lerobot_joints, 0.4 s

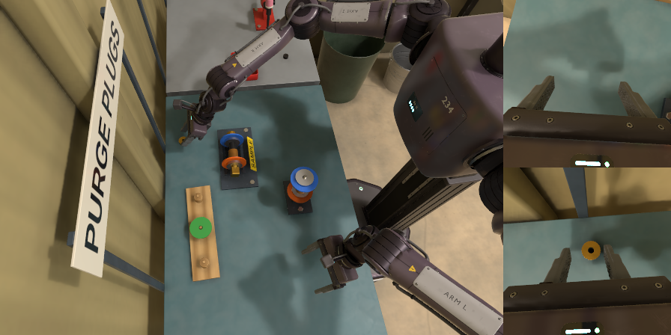R joints 79 31 -106 55 -37 -12 -63, 730 -259 853, 54 -2 -84, -4 -100 0, 48. L joints 87 75 -112 134 -53 -43 -38, 415 260 914, 50 5 -87, 10 -100 0, 95. Torso joints 765. Base. Camera 615 379 1819, -9 -44 -89, -99 16 1
{"right_j1.pos": 78.9, "right_j2.pos": 30.6, "right_j3.pos": -106.3, "right_j4.pos": 55.4, "right_j5.pos": -37.2, "right_j6.pos": -12.0, "right_j7.pos": -62.6, "right_grip.pos": 44, "left_j1.pos": 87.5, "left_j2.pos": 75.1, "left_j3.pos": -112.2, "left_j4.pos": 133.8, "left_j5.pos": -53.2, "left_j6.pos": -42.8, "left_j7.pos": -38.1, "left_grip.pos": 86, "t1.pos": 764.8, "forward.pos": 0.0, "left.pos": 0.0, "turn_left.pos": 0.0}

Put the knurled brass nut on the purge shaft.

{"right_j1.pos": 77.7, "right_j2.pos": 27.9, "right_j3.pos": -106.3, "right_j4.pos": 49.8, "right_j5.pos": -36.7, "right_j6.pos": -10.5, "right_j7.pos": -63.0, "right_grip.pos": 44, "left_j1.pos": 87.4, "left_j2.pos": 75.1, "left_j3.pos": -112.2, "left_j4.pos": 133.8, "left_j5.pos": -53.2, "left_j6.pos": -42.8, "left_j7.pos": -38.1, "left_grip.pos": 86, "t1.pos": 764.9, "forward.pos": -0.1, "left.pos": 0.1, "turn_left.pos": 0.0}
